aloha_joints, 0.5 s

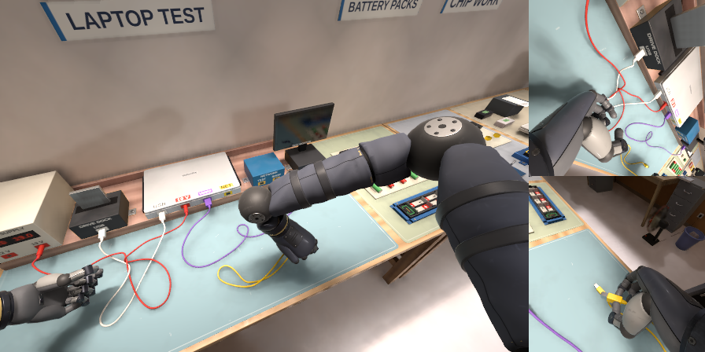R joints 96 8 -117 103 -87 96 49, 431 -80 882, 42 -8 -90, -57 -80 -20, 2, tips 17 34 106, 18 56 109, 7 45 63, -10 43 56, -22 41 51. L joints -38 24 53 131 84 -83 99, 317 364 932, 56 -81 -18, -23 -36 90, 11, tips 18 -29 106, 17 -65 107, 6 -44 74, -10 -40 66, -21 -39 59. Torso joints 688. Base. Camera 133 3 1404, 72 2 -69, 3 -100 0
[-0.655, 0.415, 0.921, 2.292, 1.462, -1.446, 1.733, 0.11, 0.018, -0.029, 0.106, 0.017, -0.065, 0.107, 0.006, -0.044, 0.074, -0.010, -0.040, 0.066, -0.021, -0.039, 0.059, 1.677, 0.131, -2.044, 1.806, -1.525, 1.672, 0.855, 0.02, 0.017, 0.034, 0.106, 0.018, 0.056, 0.109, 0.007, 0.045, 0.063, -0.010, 0.043, 0.056, -0.022, 0.041, 0.051, 0.688, 0.000, 0.000, 0.000]

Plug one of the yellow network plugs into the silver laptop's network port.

[-0.655, 0.415, 0.921, 2.293, 1.461, -1.446, 1.734, 0.11, 0.018, -0.028, 0.106, 0.017, -0.065, 0.107, 0.006, -0.044, 0.074, -0.010, -0.040, 0.066, -0.021, -0.039, 0.059, 1.690, 0.259, -1.963, 1.924, -1.691, 1.452, 0.697, 0.00, 0.019, 0.043, 0.102, 0.021, 0.045, 0.103, 0.007, 0.046, 0.063, -0.010, 0.044, 0.055, -0.021, 0.041, 0.051, 0.688, 0.000, 0.000, 0.000]
